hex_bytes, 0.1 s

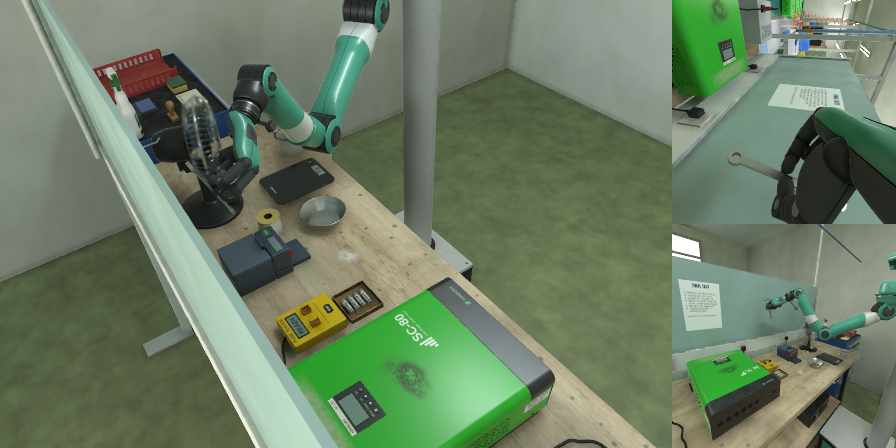R -318 684 877, -73 51 -46, 51 -5 -86, 0, tips 24 42 133, 27 69 136, 9 56 79. Camera 1142, -6 67 74, 100 9 0

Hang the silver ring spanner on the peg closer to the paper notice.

7FB7FE83F800800800FF7800800800800800800800800800
